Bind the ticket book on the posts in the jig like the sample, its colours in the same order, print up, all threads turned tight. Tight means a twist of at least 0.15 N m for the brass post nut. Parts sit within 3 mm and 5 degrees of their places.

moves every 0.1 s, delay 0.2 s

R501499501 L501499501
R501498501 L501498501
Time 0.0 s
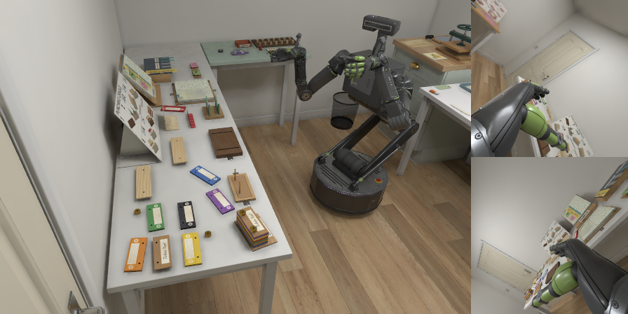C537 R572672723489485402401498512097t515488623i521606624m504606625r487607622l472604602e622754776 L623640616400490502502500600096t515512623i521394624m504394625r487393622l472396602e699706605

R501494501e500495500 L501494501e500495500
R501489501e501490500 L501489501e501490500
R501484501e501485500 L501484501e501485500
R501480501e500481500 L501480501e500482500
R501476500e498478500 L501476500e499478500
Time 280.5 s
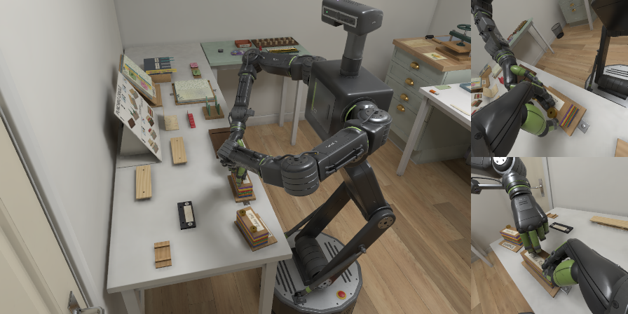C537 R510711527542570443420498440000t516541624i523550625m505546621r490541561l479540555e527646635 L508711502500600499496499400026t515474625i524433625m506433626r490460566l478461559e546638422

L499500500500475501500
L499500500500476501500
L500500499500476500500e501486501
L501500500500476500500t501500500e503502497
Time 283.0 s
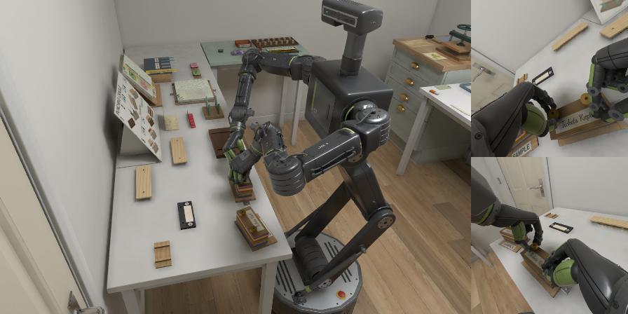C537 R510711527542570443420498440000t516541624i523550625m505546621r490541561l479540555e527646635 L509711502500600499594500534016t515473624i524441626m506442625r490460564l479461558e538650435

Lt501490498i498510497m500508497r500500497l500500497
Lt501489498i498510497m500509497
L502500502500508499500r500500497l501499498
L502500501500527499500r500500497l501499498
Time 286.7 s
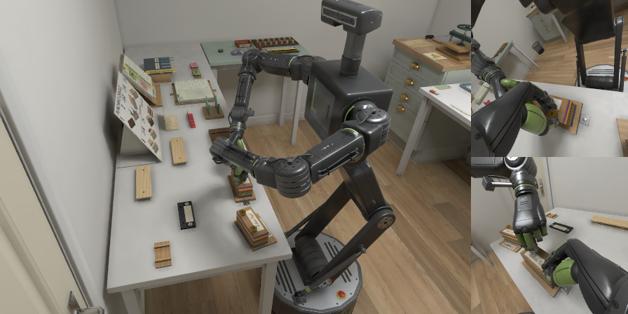C537 R510711527542570442420498440000t516541624i523550625m505546621r490541561l479540555e527646635 L509711503499600500433499426015t516472625i524442626m506442625r490457556l478458551e539647434

L500499497500550499500t501488497m500507497
L499498498499551499500
L499498498499550499500e487493537
L499499499499537500500t500495499i499504499m500503499
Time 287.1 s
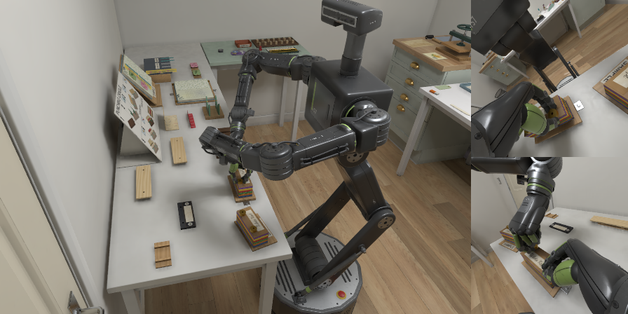C537 R510711527542570442420498440000t516541624i523550625m505546621r490541561l479540555e527646635 L509712503500600500402500482015t517472625i524442626m507443625r490457556l478458551e532646446

L499499499500518500500t500501500i499500500m500500499
Lt500503500i500498500m500498500
Lt500505500i500496500m500496500
Lt499505500i500491499m500492500r500501502l500501502
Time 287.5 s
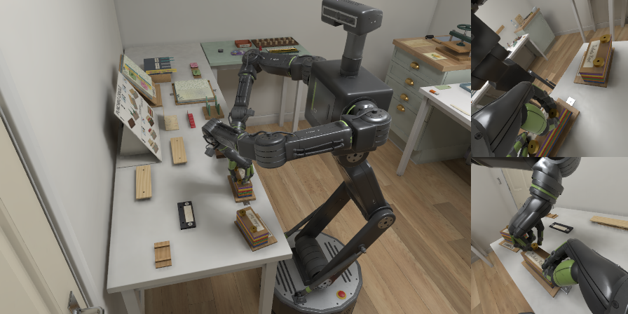C537 R510711527542570442420498440000t516541624i523550625m505546621r490541561l479540555e527646635 L509711502500600500403500526017t517473625i524440627m507441625r490457556l478458551e529644457

Lt499500499m500492499r500501504l500501503
L501499500i500496499r500503505l501503504
Lt499497500m500499500r500501506l501501505
hold
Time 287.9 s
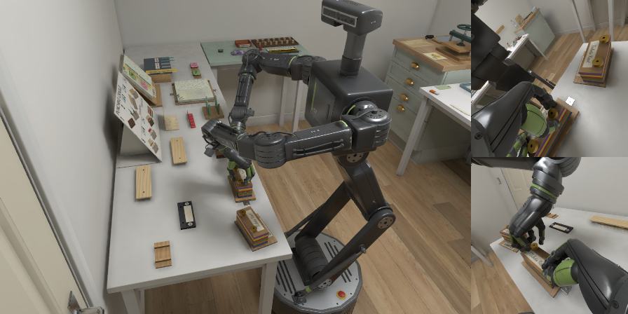C537 R510711527542570442420498440000t516541624i523550625m505546621r490541561l479540555e527646635 L509711502500600500403500526029t516476624i524432626m507432625r490458559l478460553e529644457

L502499500r500499503l500500503
Lr500500502
Ll500500502
Lr500501501
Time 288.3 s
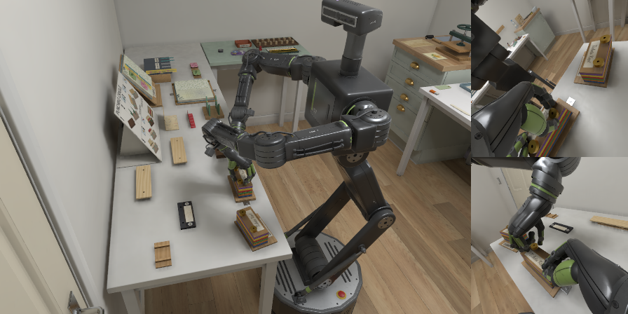C537 R510711527542570442420498440000t516541624i523550625m505546621r490541561l479540555e527646635 L509711503500600500403500526027t516474625i524432625m507432625r490459565l478461559e529644457

Lr500500501
Lr500500501
L499500499
L498500498500494500500
L500500498500475500500
L501500498500455501500e508505472
L502500498500446501500
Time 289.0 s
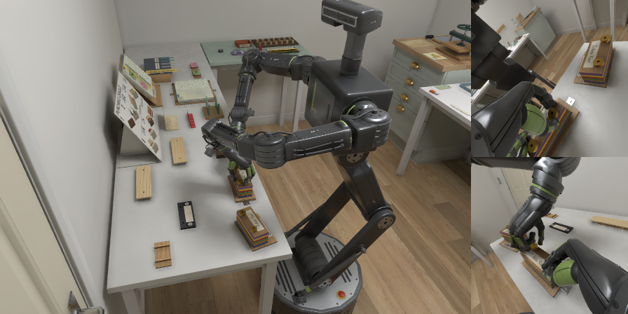C537 R510711527542570442420498440000t516541624i523550625m505546621r490541561l479540555e527646635 L508711502500600500403500522027t516474625i524432625m507432625r490460566l478461560e529644457

L503499499500445501500
L503500500500444500500e523501454
L502500500500444500500
L502499500500444501500
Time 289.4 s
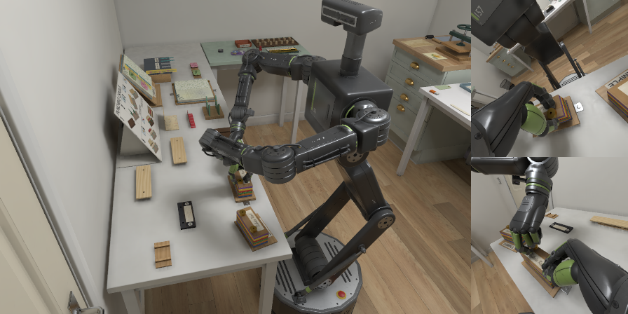C537 R510711527542570442420498440000t516541624i523550625m505546621r490541561l479540555e527646635 L509711502500600499418499443027t516474625i524432625m507432625r490460566l478461560e537647437

L502499501500446501500e528491462
L502500501501453501500
L501500501500460501500e515479481
L501500501500464501500
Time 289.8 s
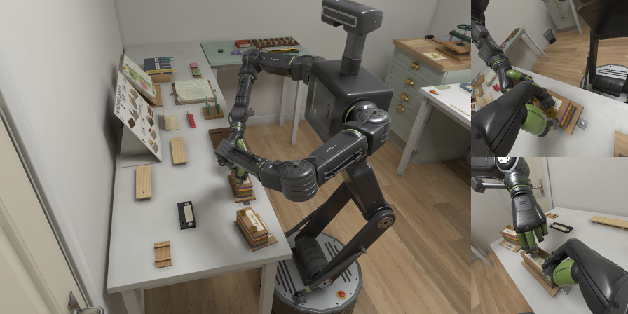C537 R510711527542570442420498440000t516541624i523550625m505546621r490541561l479540555e527646635 L509711502500600498476498403027t516474625i524432625m507432625r490460566l478461560e545645424

L500500501500468501500
L500500501500471501500e500479500
L500500500500472500500
L500500500500473500500
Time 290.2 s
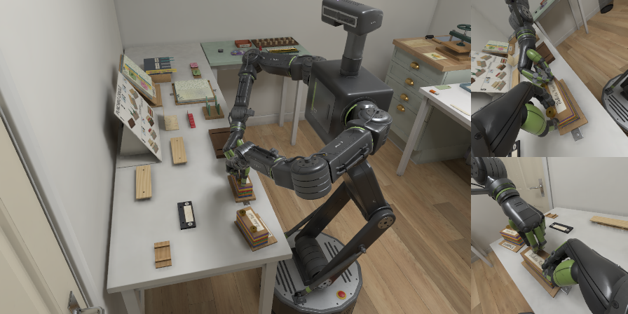C537 R510711527542570442420498440000t516541624i523550625m505546621r490541561l479540555e527646635 L510711502500600499530499405027t516474625i524432625m507432625r490460566l478461560e550636418

L500500500500469501500
L499499501500463501500i499500500
Rm500505504 L499499501500458501500t501498499
L499499502500453502500t503496499e486528518
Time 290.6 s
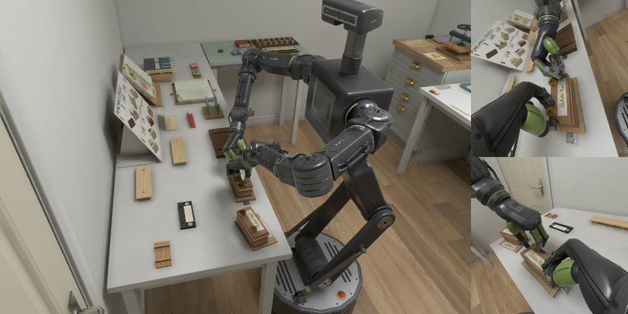C537 R510711527542570443420498440000t516541624i523550625m505545621r490541561l479540555e527646635 L510711502501600499566499425028t514476625i524433625m507432625r490460566l478461560e551636417

L499498503500446502500
L500498504501443501500t509493499e472525541
L500498505501448501500t512493500e473520545
L500499502499466501500t502499500e483514530
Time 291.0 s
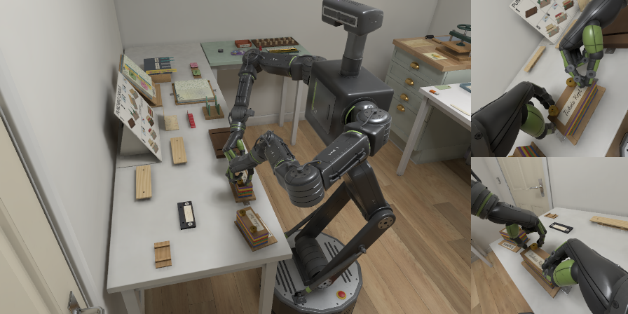C537 R510711526541571443420498440000t516541624i523550625m505545621r490541561l479540555e527646635 L509712502500600499599500484030t506477624i523432625m507432625r490460566l478461560e546649424

hold
Lt498502500
hold
hold
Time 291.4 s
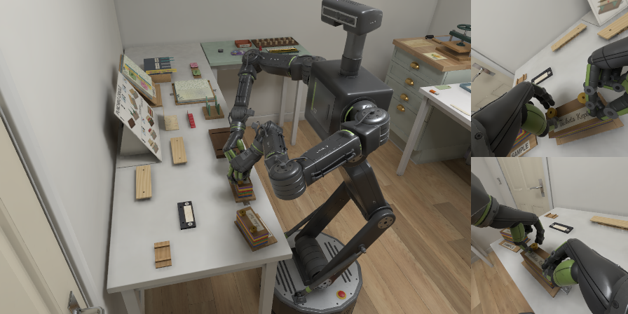C537 R510711527542570442420498440000t516541624i523550625m505546621r490541561l479540555e527646635 L509711504499600500594501534025t516472624i523432625m507432625r490460566l478461560e539654436

hold
L500500499
hold
L500500500
L500500500
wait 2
Lt500497500i500504500m500505500
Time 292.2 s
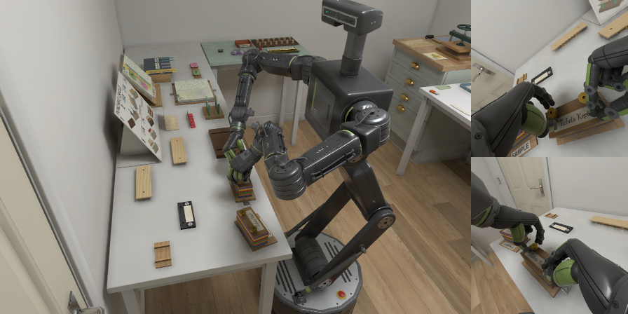C537 R510711527542570442420498440000t516541624i523550625m505546621r490541561l479540555e527646635 L509711503500600499594500534026t515473624i523432625m507432625r490460566l478461560e539654436

L500499500
Lt500497500i500504500m500505500
L500499500500504500500t500497500i500504500m500505500
L500500500500521499500t500502500i500504500m499500500
L501500500500539499500i500504500e517482469
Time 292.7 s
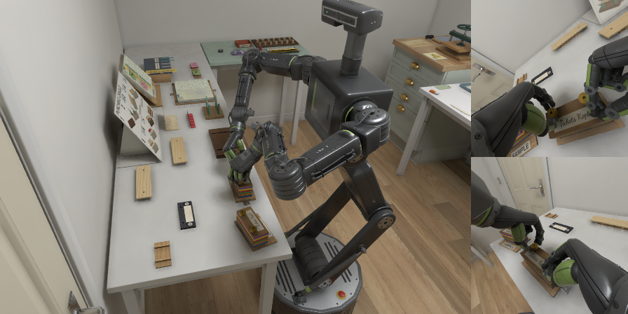C537 R510711527542570442420498440000t516541624i523550625m505546621r490541561l479540555e527646635 L509711503500600499594500534020t515471624i523436625m507437625r490460566l478461560e539654436

L501500499500548499500i500504500
L502500499500549499500t500496499i500501499m500503499
L502500499500550499500t500491499i500502499m500506499r500500498l501500498e520474473
L503501499500549499500t501488498i499505498m500507498r500500497
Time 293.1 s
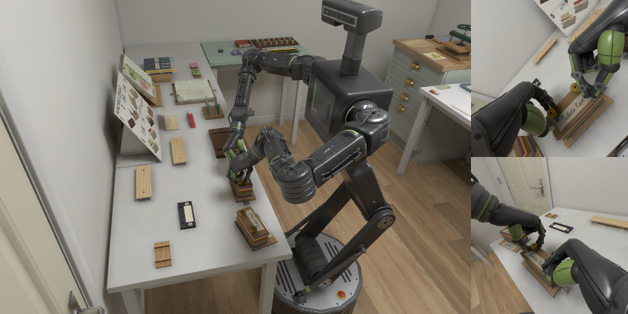C537 R510711527542570442420498440000t516541624i523550625m505546621r490541561l479540555e527646635 L509711503500600499597499477020t515473624i524440626m506437625r490460566l478461560e547646422

L502500500501540499500r500500497l501500497e503467494
L502500500501530499500i499506498r500500497
L502501500501526499500t500492498r500500497l501500498
L503500500500525498500r500500497l501500498
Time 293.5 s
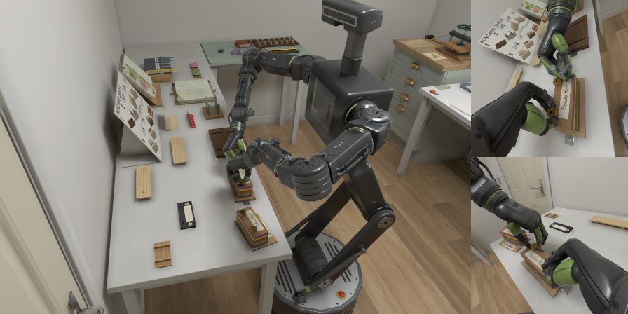C537 R510711527542570443420498440000t516541624i523550625m505545621r490541561l479540555e527646635 L509711503500600499568499427015t516469624i524439625m506439625r490460563l479461557e550636418

L502500500500525499500r500500497l500500498e495494506
L502500500500525499500l500500498e499513500
L503499499500525499500r500499497l500500498
L503499499501525499500
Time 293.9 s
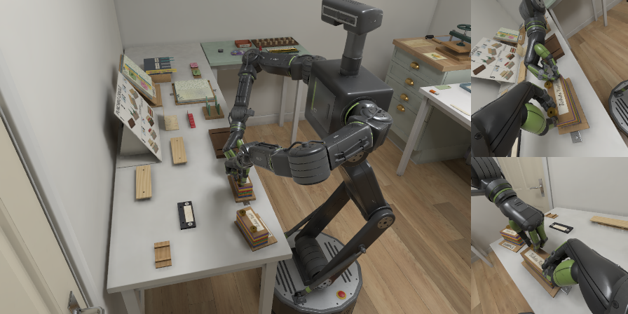C537 R510711527542570442420498440000t516541624i523550625m505546621r490541561l479540555e527646635 L509711503499600499533500406015t516469624i524439625m506439625r490460560l479461554e548631420

L502499499501532499500l500499498
L502499499500540499500
L502499499500546499500m500506497r500499499l500499499e480516525
L501499499500549499500
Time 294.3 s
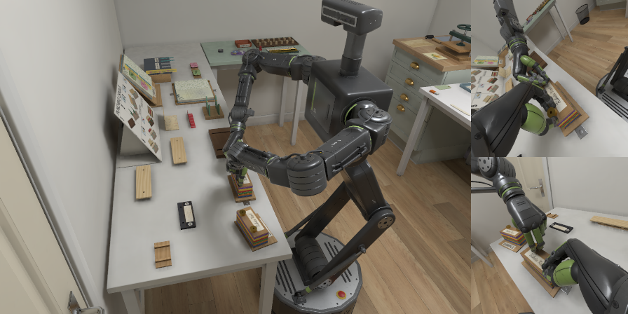C537 R510711527542570442420498440000t516541624i523550625m505546621r490541561l479540555e527646635 L509711502499600500499500400015t515469624i524439625m506439626r490459557l479460552e547638421

L500498499500551499500
L500498499500551499500t500493498i499504499m500505498r499499499l500499499e475503542
L499498499500550500500t500495498i499503499m500504498
L499498500500550500500l500499500e482496541
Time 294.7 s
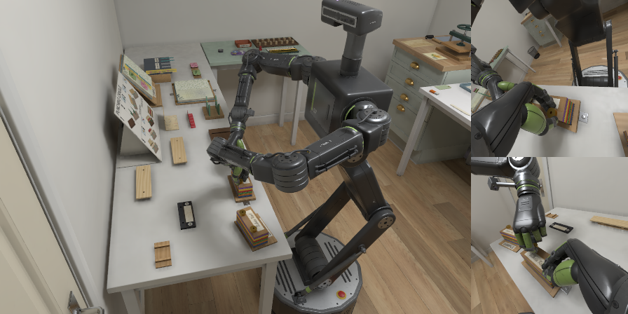C537 R510711527542570442420498440000t516541624i523550625m505546621r490541561l479540555e527646635 L508712502500600500427500432015t515469624i524440625m506439625r490458556l478459551e536644438

L499498500500550500500t500494498r500499500
L499498500499549500500t499492498i499504499m500505498e487494538
L499499500499538500500t500496499i500503499m500503499
L499498500500519500500t500501500i500501500m500501500r500501500
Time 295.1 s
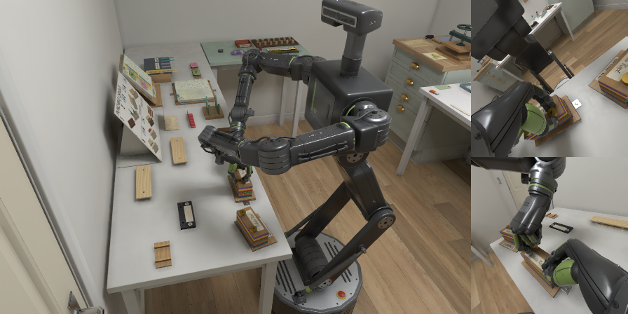C537 R510711527542570442420498440000t516541624i523550625m505546621r490541561l479540555e527646635 L508712502500600500400500491016t516470624i524439625m506439625r490457556l478458551e530643451

L500499499500505500500t500503500i500499500m500498500
Lt500504500i500497499m500497499
Lt500503500i500498499
Lt500501500m500498500
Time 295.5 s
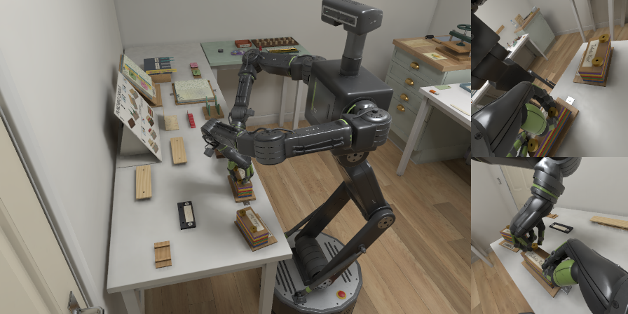C537 R510711527542570442420498440000t516541624i523550625m505546621r490541561l479540555e527646635 L508711503500600500403500526018t516471624i524437626m506438626r490458556l478458551e529642458

hold
hold
L501499499i500498500m500498500r500501502l500501501
Rm500504504 L501499498500487500500r500503503l501503503
L502499498500466500500t499500501i500498501r500501506l500501503e507503477
